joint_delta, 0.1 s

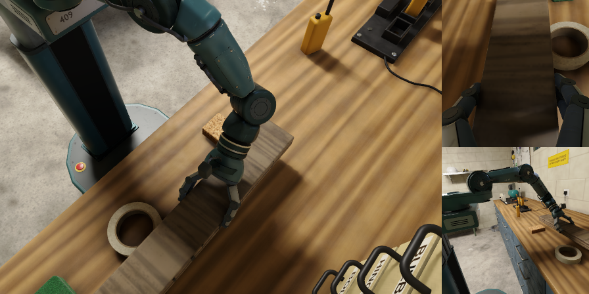R joints 19 -31 75 65 121 -58 48, 628 -126 963, 14 -71 -69, -99 -11 -9, 85, tips 0 -48 123, 10 51 124, -10 51 124. Torso joints 830. Camera 771 -270 1595, -29 37 -88, 76 65 2

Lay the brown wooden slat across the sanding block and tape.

R539412435648488515603485t500529499i500475500m500475500
